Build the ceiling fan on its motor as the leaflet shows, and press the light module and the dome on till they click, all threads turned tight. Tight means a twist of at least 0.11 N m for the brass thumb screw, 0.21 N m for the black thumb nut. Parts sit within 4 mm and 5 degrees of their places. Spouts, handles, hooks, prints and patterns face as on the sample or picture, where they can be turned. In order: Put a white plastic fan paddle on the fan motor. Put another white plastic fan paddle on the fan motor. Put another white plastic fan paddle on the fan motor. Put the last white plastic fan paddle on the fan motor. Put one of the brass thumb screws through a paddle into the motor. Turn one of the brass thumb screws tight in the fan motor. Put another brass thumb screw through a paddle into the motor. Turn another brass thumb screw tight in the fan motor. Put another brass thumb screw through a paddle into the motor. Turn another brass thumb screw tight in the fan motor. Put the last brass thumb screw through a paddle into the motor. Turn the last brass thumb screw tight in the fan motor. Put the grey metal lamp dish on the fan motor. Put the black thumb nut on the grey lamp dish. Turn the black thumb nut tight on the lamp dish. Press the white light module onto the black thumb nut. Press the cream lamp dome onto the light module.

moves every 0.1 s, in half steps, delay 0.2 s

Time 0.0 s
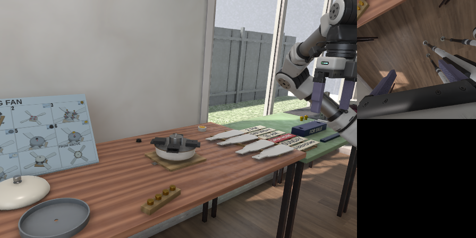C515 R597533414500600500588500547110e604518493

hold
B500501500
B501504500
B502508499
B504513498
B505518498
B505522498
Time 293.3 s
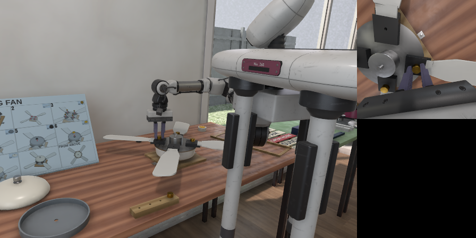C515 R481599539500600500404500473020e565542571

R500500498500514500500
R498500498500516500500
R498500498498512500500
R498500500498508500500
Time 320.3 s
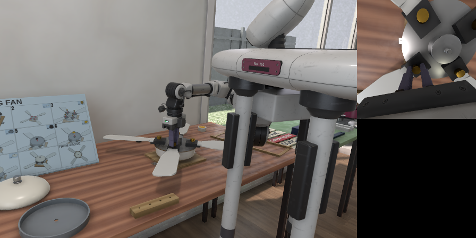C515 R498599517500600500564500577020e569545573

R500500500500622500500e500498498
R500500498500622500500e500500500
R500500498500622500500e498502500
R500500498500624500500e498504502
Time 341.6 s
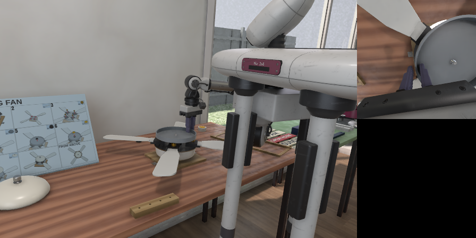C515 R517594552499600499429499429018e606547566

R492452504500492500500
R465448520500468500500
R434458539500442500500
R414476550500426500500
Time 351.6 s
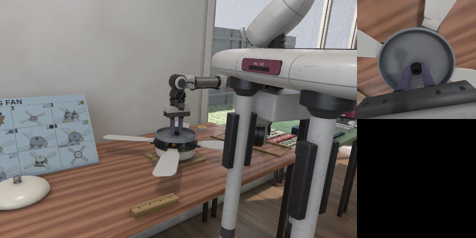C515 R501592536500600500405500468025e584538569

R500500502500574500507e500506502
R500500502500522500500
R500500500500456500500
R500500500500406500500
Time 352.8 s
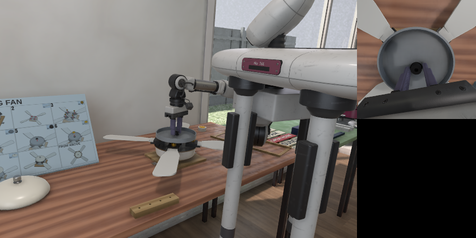C515 R500592536500600500447500416032e581548573

R500500500500378500500e502498500
R500500500500378500500e502498500
R500500500500378500500e500504502
R500500500500378500500e498506502
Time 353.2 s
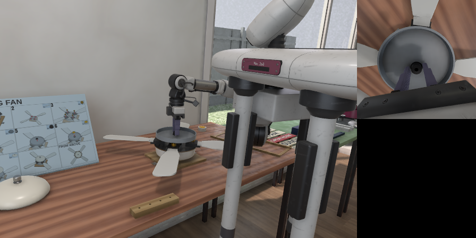C515 R500592536500600500533500406032e581548573

R500500500500378500500e502494498
R500500500500378500500e500502500
R500498500500378500500e500496498
R500500500500376500500e500500500
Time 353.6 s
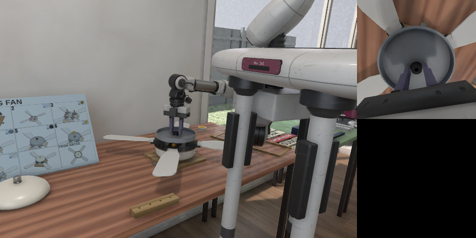C515 R500592536500600500594500467032e581548573

R500500500500376500500e500496498
R500500500500378498500e498506502
R500500502500378498500e500504502
R500500500500386500500
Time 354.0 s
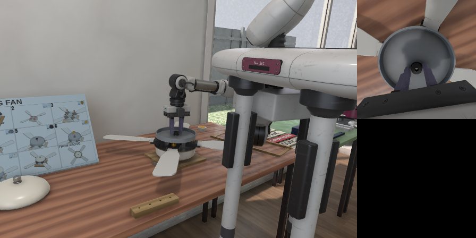C515 R500592536499600500584500554032e581548573

R500500500500428500500
R500500500500472500500
hold
hold
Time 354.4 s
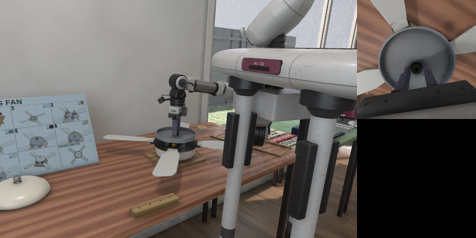C515 R501592536500600500525500597032e580551574

R500500500500502500482
R500500500500510500500
R500500500500552500500e508470492
R500500500500596500500
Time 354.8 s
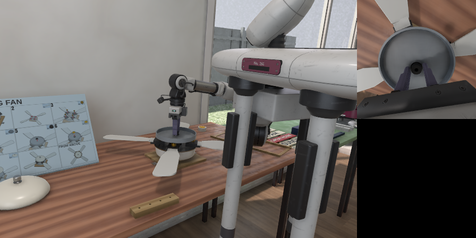C515 R500592536500600500524500597032e580552574

R500500500500618500500
R500500500500622500500
R500500500500622500500e511458483
R500500500500622500500e508476490
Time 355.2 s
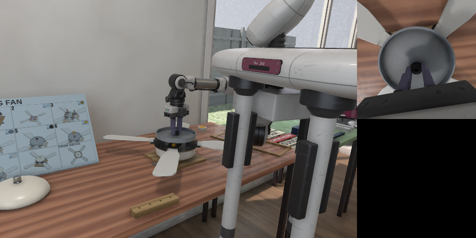C515 R500592536500600500580500560025e583543571

R500500498500622500500e500500500
R500500498500622500500e500504502
R500500498500622500500e498500500
R500500498500622500500e500500500
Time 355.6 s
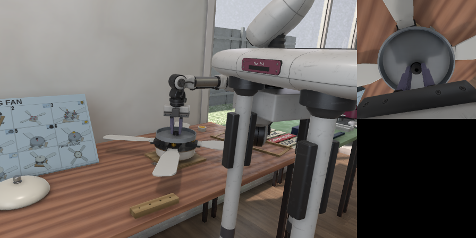C515 R501592536500600500597500475025e584538569

R500500498500622500500e500500500
R498500500500624500500e500504502
R498500500500624500500e500504502
R498500500500622500500e500498500
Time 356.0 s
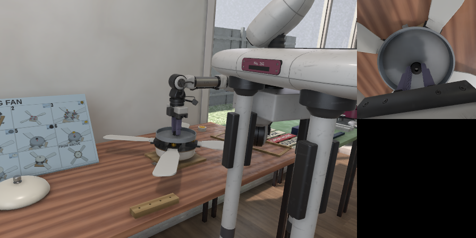C515 R501592536500600500541500409025e584538569

R498500500500622500500e500500500
R498500500500622500500e500502500
R498500500500622500500e498502500
R498500500500622500500e498504502
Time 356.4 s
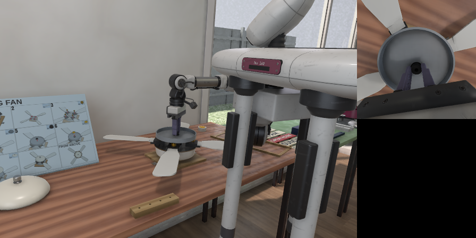C515 R501592536500600499454500411025e584538569

R498500500500622500500e500494498
R498500500500624500500e500500500
R498500500500624500500e498504502
R500500500500614500510e498506502
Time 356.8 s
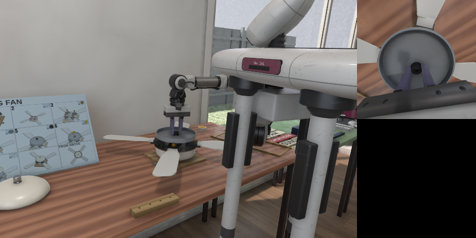C515 R501592536500600500402500481025e584538569

R500500500500574500507
R500500500500522500500
R500500500500456500500
R500500500500404500500e487548519
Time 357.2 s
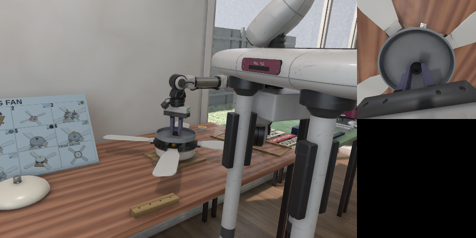C515 R500592536499600500411499545026e584538569

R500502502500382500500
R500502502500378500500
R500500500500378500500e490522506
R500500500502378500500e498494498
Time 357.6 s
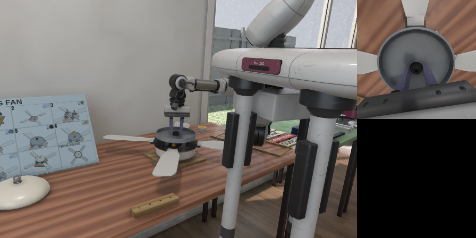C515 R501592536499600499402499480032e583546572

R500500500502378500500e502496500
R500500500500378500500e498502500
R500500500500378500500e498508502
R500500500500378500500e504496500
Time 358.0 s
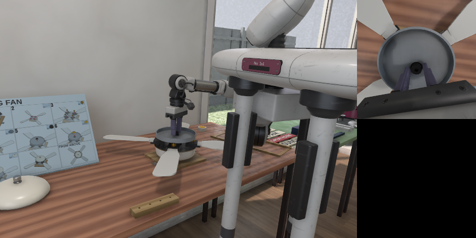C515 R500592536500600500455500411032e581548573

R500500500500378500500e500500500
R500500500500378500500e500494498
R500500500500376500500e500494498
R500500500500376500500e500498500
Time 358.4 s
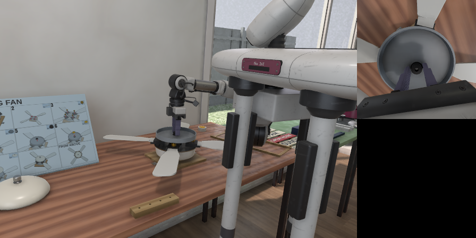C515 R500592536500600500541500409032e581548573

R500500500500378500500e498506502
R500502500500378500500e498508502
R500500500500378500500e502496498
R500500500500378500500e500502500
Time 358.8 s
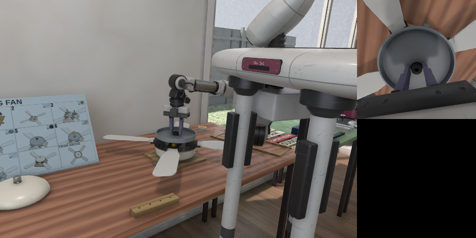C515 R500592536500600500597500476032e581548573

R500500500500378500500e502494498
R500500500500378500500e500506502
R500500500500378500500e500500500
R500500500500384500500e498508502
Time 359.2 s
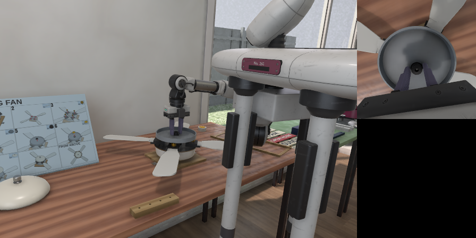C515 R500592536500600500579500561032e581548573

R500500500500426500500
hold
hold
hold
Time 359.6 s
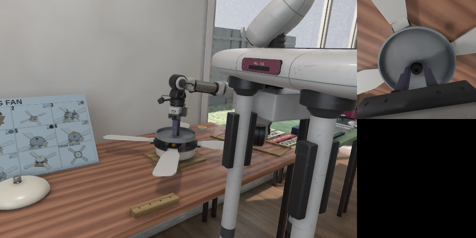C515 R500592536499600500525500597032e581550573

R500500500500502500482
R500500500500510500500
R500500500500550498500
R500500500500596498500
R500500500502618500500
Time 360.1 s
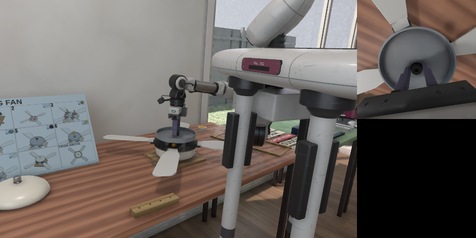C515 R500592536499600500528500596032e581550573

R500500500500622500500
R500500498500622500500e509466488
R500500498500622500500e506478492
R500500498500622500500e500496498
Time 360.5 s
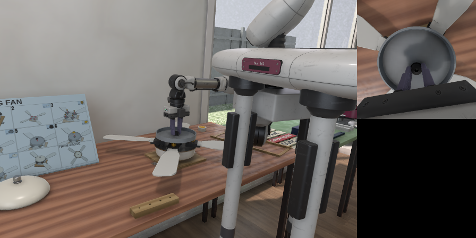C515 R500592536500600500587500549025e584540570

R500500498500622500500e496508502
R500500498500622500500e498502500
R500500498500622500500e496502500
R498500498500622500500e500494498
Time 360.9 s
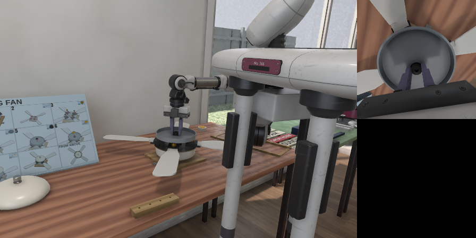C515 R501592536500600500593500462025e584539569

R498500498500622500500e498500500
R498500498500622500500e496510504
R498500500500622500500e498500500
R498500500500622500500e498502502
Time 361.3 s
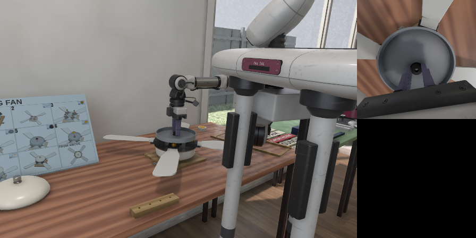C515 R501592536500600500517500401025e584539569

R498500500500624500500e500498500
R498500500500624500500e500498500
R498500500500622500500e500500500
R498500500500622500500e500500500
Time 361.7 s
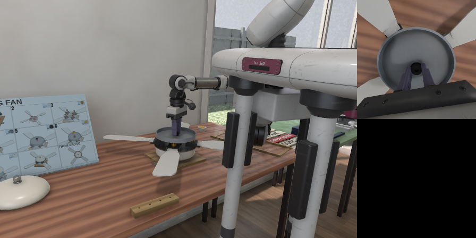C515 R501592536500600500442500418025e584538569

R498500500500622500500e498506502
R498500500500622500500e500504502
R498500502500616500510e500500500
R500500502500574500508
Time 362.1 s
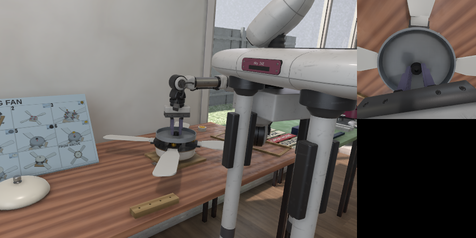C515 R501593536500600500400500494025e584538569

R500500502500522500500
R500500500500456500500
R500500500500406500500e487548519
R500500500500382500500
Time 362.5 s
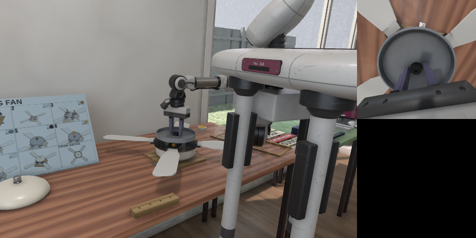C515 R500593536500600500411500546035e584538569

R500500500500378500500
R500500500500378500500e492526508
R500502500500378500500e496508502
R500500500500378500500e502496500
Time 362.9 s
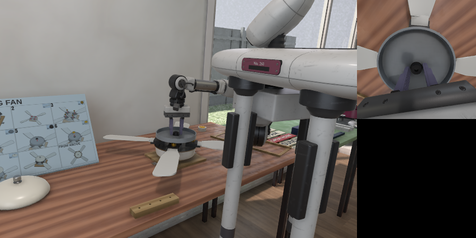C515 R500592536500600500404500471033e582548573

R500500500500376500500e502492498
R500500500500378500500e502498500
R500500500500378500500e504496500
R500500500500378500500e498506502
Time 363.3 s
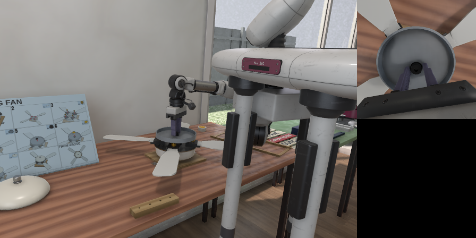C515 R500593536500600500463500407033e581548573

R502500500500378500500e502500500
R500500500500376500500e498502500
R500500500500376500500e502494498
R500500500500378500500e502494498
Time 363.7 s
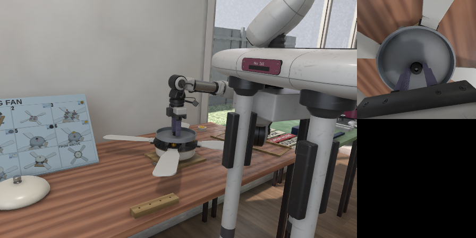C515 R500593536500600500550500413033e581549573

R500500500500378500500e500500500
R500500500500378500500e498506502
R500500500500378500500e498508502
R500500500500378500500e502494498
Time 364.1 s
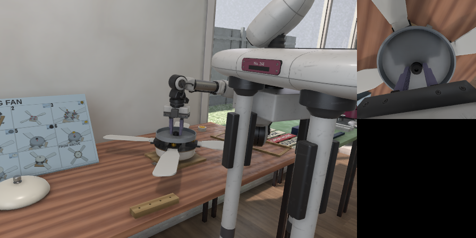C515 R501592536500600501599500485033e581548573

R500500500500378500500e500502500
R500500500500378498500e500498500
R500500500500386498500e498504502
R500500500500426500500
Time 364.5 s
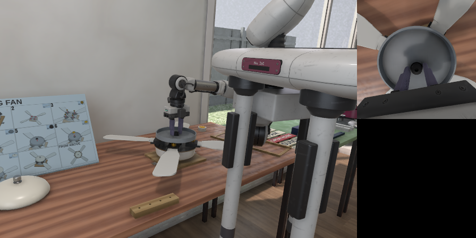C515 R501592536500600501573500568033e581549573

R500500500
R500500500500496500500
hold
R500500500500500500482
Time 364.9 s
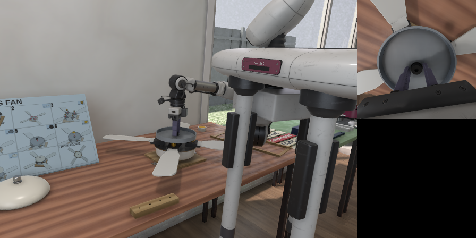C515 R501593536500600500527500596033e581550573

R500500500500502500500
R500500500500510500500
R500500500500552500500
R500500500500596500500
R500500500500618500500e515444481
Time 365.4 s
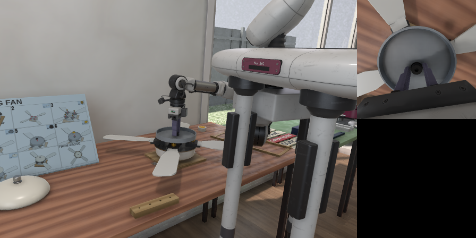C515 R500593536500600500534500594026e581550573

R500500500500622500500
R500500500500622500500e505470488
R500500500500622500500e502490496
R500500500500622500500e500498500
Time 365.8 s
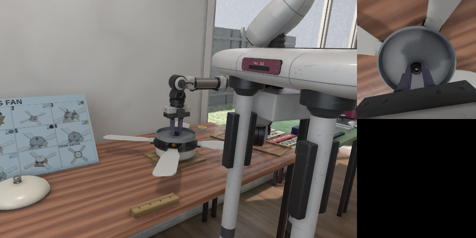C515 R501593536500600500593500537025e584539570

R500500500500622500500e500500500
R500500500500622500500e500500500
R500500500500622500500e498506502
R500500500500624500500e496504500
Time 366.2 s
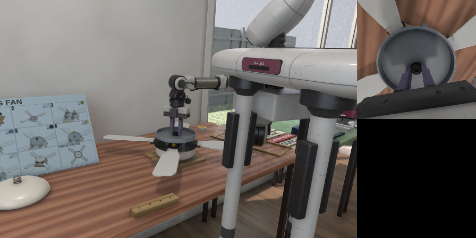C515 R501593536500600500587500450025e584538569

R500500500500624500500e500496498
R500500500500622500500e500500500
R500500500500622500500e502496498
R498500500500622500500e500500500
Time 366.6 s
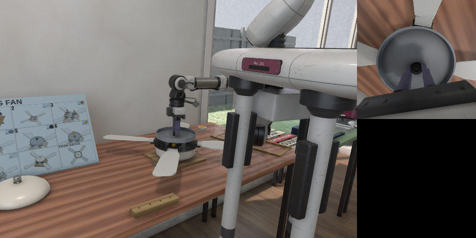C515 R501593536500600500515500401025e584538569

R498500500500622500500e498506502
R498500500500622500500e500500500
R500500500500624500500e500502500
R500500500500624500500e502494498
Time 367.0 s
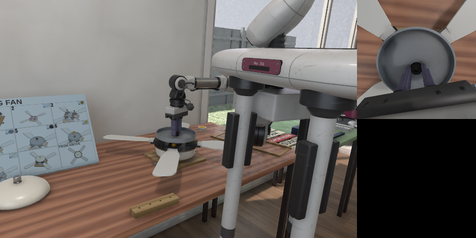C515 R501593536500600500432500426025e584539569

R500500500500622500500e500498500
R500500500500622500500e498498498
R500500500500614500510e498502500
R500500500500574500507
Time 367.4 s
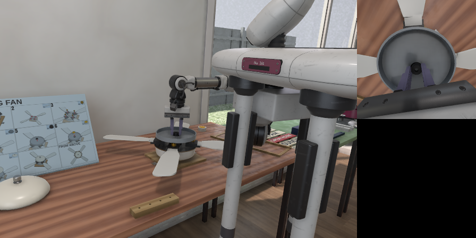C515 R501593536499600500400499507025e584538569

R500500500500522500500
R500500500500456500500
R500500500500406500500e487550519
R498500500500382500500
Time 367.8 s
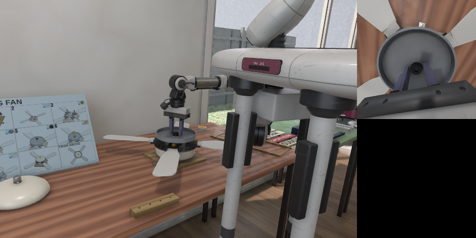C515 R501593536499600500410499544035e585538569

R500500500500378500500
R500500500500378500500e494520506
R500502500500378500500
R500500500500378500500e500498500
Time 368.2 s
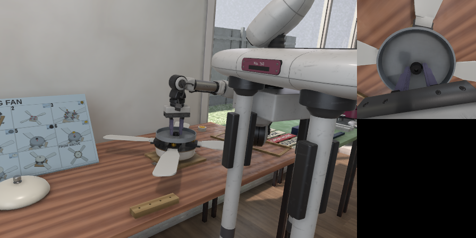C515 R500593536500600499412499452032e582549573

R500500500500378500500e498494498
R502500500500378500500e502492498
R500500500500376500500e502492498
R500500502500378500500e500500500
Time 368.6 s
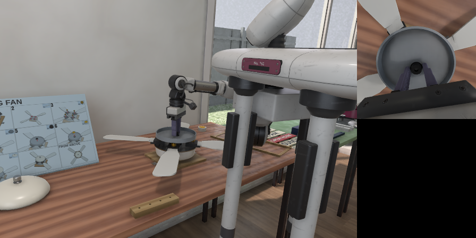C515 R500593536500600500472500404032e581549573

R500500500500378500500e500504502
R500500500500378500500e498506502
R500500500500378500500e502492498
R500500500500378500500e502500500
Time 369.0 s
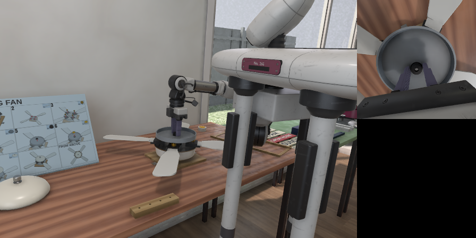C515 R500593536500600500558500418032e581549573

R500500500500376500500e502494498
R500500500498376500500e498508502
R500500500500378500500e498502500
R500500500500378500500e502498500
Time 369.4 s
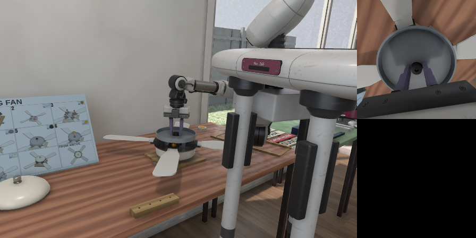C515 R500593536500600501600500495032e581548573

R500500500500378500500e502498500
R500500500500378500500e500502500
R500500500500386500500e500502500
R500500500500428500500
